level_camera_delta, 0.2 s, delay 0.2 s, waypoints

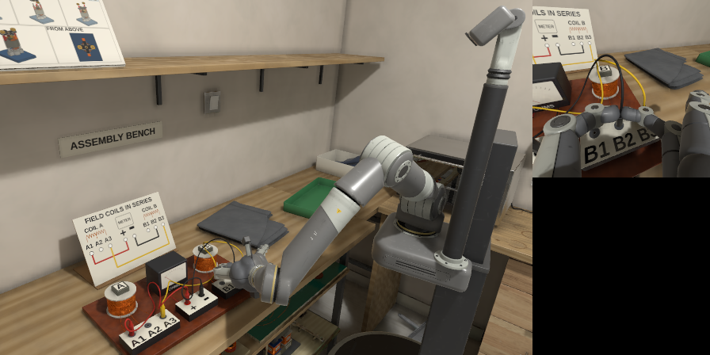R -67 664 984, -43 38 82, 89 0 47, 0, tips 0 -14 157, 30 115 165, 0 9 159, -30 119 162. Base. Camera 743, 2 36 93, 100 -5 0

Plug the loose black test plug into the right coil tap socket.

R500508500500501500499t500507497i500493505m500489495r500488508 B500500500
